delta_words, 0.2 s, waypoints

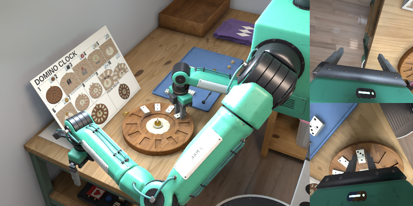R 85 1112 1267, 0 100 0, 51 0 -86, 31. L -247 1034 894, 0 100 0, 49 0 87, 110. Base. Camera 1155, -1 64 77, 100 2 0

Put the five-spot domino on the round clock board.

R up 9 tipaway 0 L right 0 tipaway 0 B500500500
